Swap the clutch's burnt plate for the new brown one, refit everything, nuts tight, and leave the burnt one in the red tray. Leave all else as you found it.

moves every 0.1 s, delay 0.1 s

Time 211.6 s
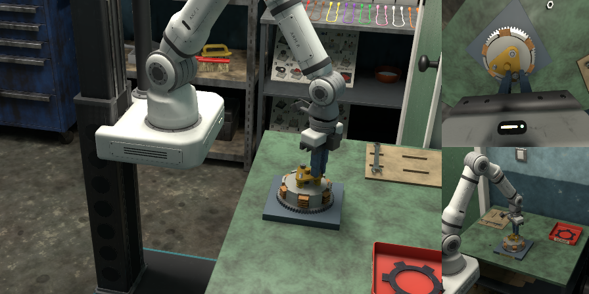C529 R561698568500600500572500570016e512569603

hold
hold
hold
hold
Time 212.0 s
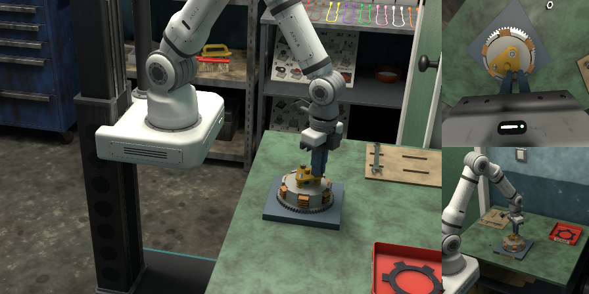C529 R561697568500600500572500570012e512569603

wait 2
R500500500500515500500
R500500500500531500500
R500500500500546500500
R500500500500555500500
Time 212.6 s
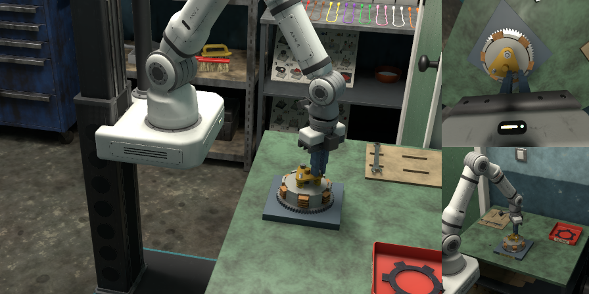C529 R561698568500600500588500547012e512569603

R500500500500559500500
R500500500500560500500
R499500500500561500500
R499500500500561500500
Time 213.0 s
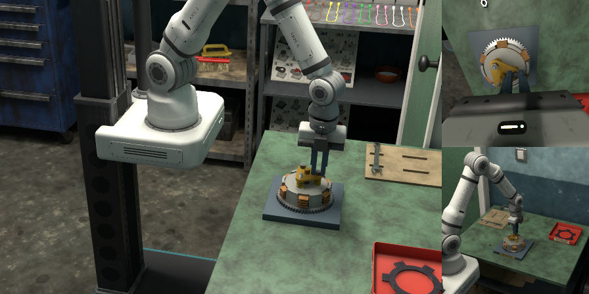C529 R561698568500600500594500467012e512569603

R499500500500561501500
R499500500500561501500
R499500500500561501500
R499500500499560501500
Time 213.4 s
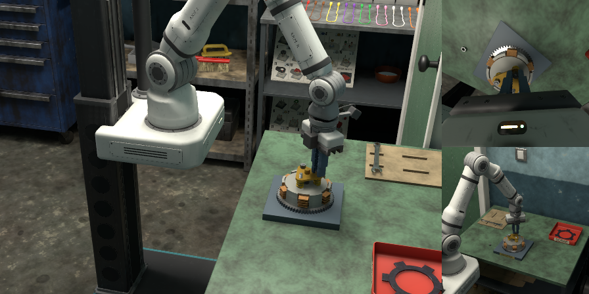C529 R561698568500600500537500407012e512569603

R499500500500553501500
R499500500500542500500
R499500500500524500500
hold
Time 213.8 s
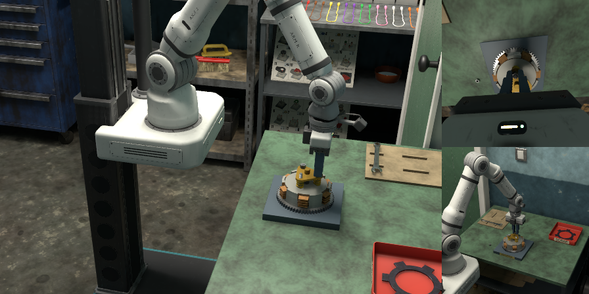C529 R561698568501600500470500404012e512569603

R499500500500502500500
hold
hold
R499500500500500500510
R499500501500500500504
